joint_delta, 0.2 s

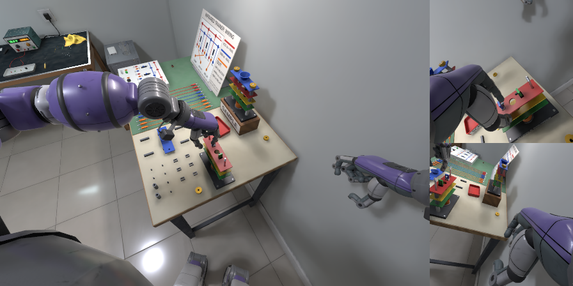R joints 26 93 -40 133 67 -32 28, 327 -248 202, -7 16 -98, 91 42 0, 30, tips 16 16 107, 16 78 108, 6 44 74, -10 40 66. L joints 71 63 -80 122 66 -45 8, 380 127 173, -3 -3 -100, -60 80 0, 15, tips 16 -26 124, 15 -68 126, 7 -43 70, -10 -41 64. Torso joints 523. Base. Camera 93 19 605, 56 16 -82, 27 -96 0

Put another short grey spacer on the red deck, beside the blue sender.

R500501500500500500500501t499500500i500500500m500500500r500500500 L479570493440704547250501t500500500i500500500m500500504r500500501 B500500500
